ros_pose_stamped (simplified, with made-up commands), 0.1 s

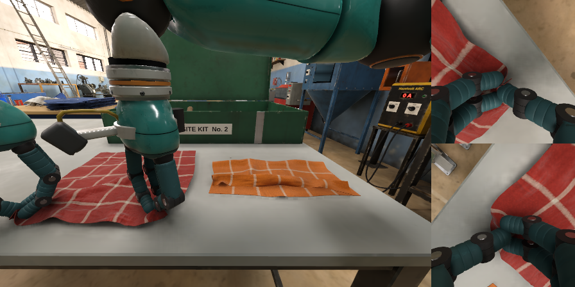R 362 80 15, 1 2 -100, 71 71 2, 0, tips 0 -1 136, 12 5 140, -12 5 140. L 354 271 14, 1 1 -100, -72 70 0, 0, tips 0 3 137, 12 -8 141, -12 -7 142. Base. Head 0 20. Camera 186 0 172, 94 0 -34, 0 -100 0
right_pose: {position: {x: 0.3625, y: 0.0803, z: 0.0147}, orientation: {x: 0.382, y: 0.924, z: 0.010, w: 0.002}}
right_gripper: {position: 0.0000}
right_thumb: {thumb_x: 0.0000, thumb_y: -0.0013, thumb_z: 0.1360}
right_index: {index_x: 0.0115, index_y: 0.0052, index_z: 0.1401}
right_middle: {middle_x: -0.0115, middle_y: 0.0053, middle_z: 0.1403}
left_pose: {position: {x: 0.3541, y: 0.2712, z: 0.0140}, orientation: {x: -0.389, y: 0.921, z: 0.000, w: 0.006}}
left_gripper: {position: 0.0000}
left_thumb: {thumb_x: 0.0000, thumb_y: 0.0031, thumb_z: 0.1373}
left_index: {index_x: 0.0115, index_y: -0.0076, index_z: 0.1414}
left_middle: {middle_x: -0.0115, middle_y: -0.0074, middle_z: 0.1417}
base: {forward: 0.0000, left: 0.0000, turn_left: 0.000}
head: {pan: 0.000, tilt: 0.348}

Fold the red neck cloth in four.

right_pose: {position: {x: 0.3647, y: 0.0824, z: 0.0147}, orientation: {x: 0.382, y: 0.924, z: 0.010, w: 0.002}}
right_thumb: {thumb_x: 0.0000, thumb_y: -0.0034, thumb_z: 0.1396}
right_index: {index_x: 0.0115, index_y: 0.0044, index_z: 0.1422}
right_middle: {middle_x: -0.0115, middle_y: 0.0043, middle_z: 0.1423}
left_pose: {position: {x: 0.3566, y: 0.2689, z: 0.0140}, orientation: {x: -0.389, y: 0.921, z: -0.003, w: 0.005}}
left_thumb: {thumb_x: 0.0000, thumb_y: 0.0026, thumb_z: 0.1388}
left_index: {index_x: 0.0115, index_y: -0.0047, index_z: 0.1415}
left_middle: {middle_x: -0.0115, middle_y: -0.0050, middle_z: 0.1417}
head: {pan: 0.002, tilt: 0.349}
